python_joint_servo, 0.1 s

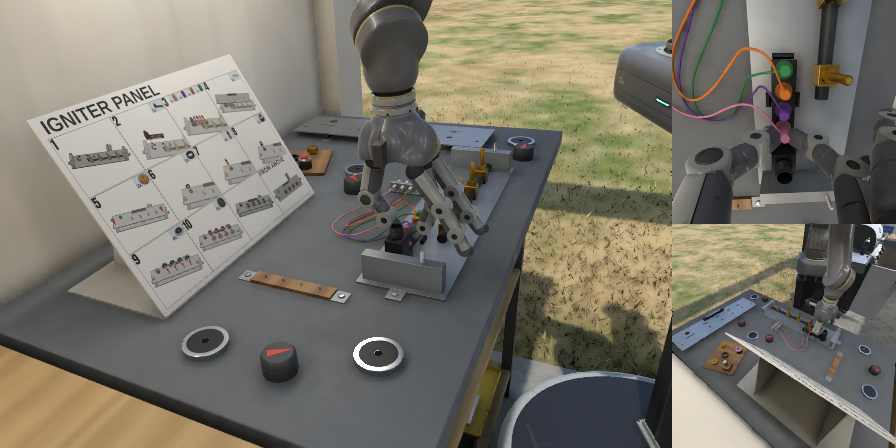R joints 5 36 16 120 -27 35 -138, 497 73 47, -6 0 -100, -89 45 5, 4, tips 0 -15 175, 30 105 172, 0 13 178, -30 101 174. Torso joints 828. Base. Camera 538 795 428, 8 -89 -46, -100 -5 -8
arm.servo_j([0.088, 0.623, 0.283, 2.087, -0.464, 0.614, -2.415])
arm.gripper.move(0.004)
arm.move_thumb(0.000, -0.015, 0.175)
arm.move_index(0.030, 0.105, 0.172)
arm.move_middle(0.000, 0.013, 0.178)
arm.move_ring(-0.030, 0.101, 0.174)
torso.move(0.828)
base.move(0.000, 0.000, 0.000)

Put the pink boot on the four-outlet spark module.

arm.servo_j([0.084, 0.628, 0.281, 2.086, -0.465, 0.609, -2.410])
arm.gripper.move(0.000)
arm.move_thumb(0.000, 0.011, 0.162)
arm.move_index(0.030, 0.109, 0.169)
arm.move_middle(0.000, -0.028, 0.153)
